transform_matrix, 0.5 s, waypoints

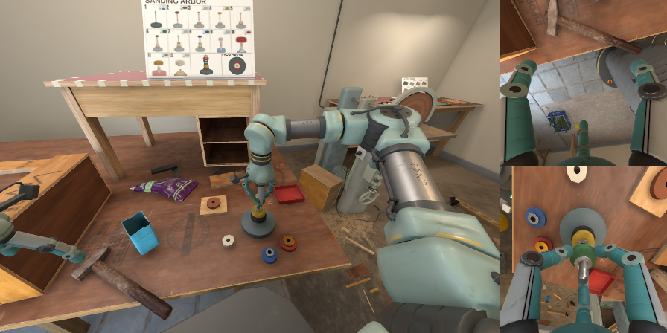R 473 -243 899, 0 0 -100, 92 -39 0, 36, tips 0 -26 146, 22 13 146, -22 13 146. L 398 269 986, 0 0 -100, 0 -100 0, 142, tips 0 82 147, 71 -41 147, -71 -41 147. Base. Head -25 33. Camera 106 -38 1301, 76 -35 -55, -42 -91 0
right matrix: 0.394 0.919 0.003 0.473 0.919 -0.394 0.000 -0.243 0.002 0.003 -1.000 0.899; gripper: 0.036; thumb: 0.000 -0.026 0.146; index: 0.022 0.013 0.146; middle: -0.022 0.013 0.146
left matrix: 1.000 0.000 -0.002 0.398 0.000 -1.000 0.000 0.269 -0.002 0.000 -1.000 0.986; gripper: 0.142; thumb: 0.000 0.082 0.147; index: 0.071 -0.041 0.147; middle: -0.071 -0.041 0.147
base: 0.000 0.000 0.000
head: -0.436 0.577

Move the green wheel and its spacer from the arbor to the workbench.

right matrix: 0.392 0.920 0.002 0.442 0.920 -0.392 0.001 -0.215 0.002 0.001 -1.000 0.982; gripper: 0.021; thumb: 0.000 -0.018 0.143; index: 0.011 0.007 0.142; middle: -0.012 0.007 0.141
left matrix: 1.000 0.000 -0.001 0.398 0.000 -1.000 0.000 0.269 -0.001 0.000 -1.000 0.986
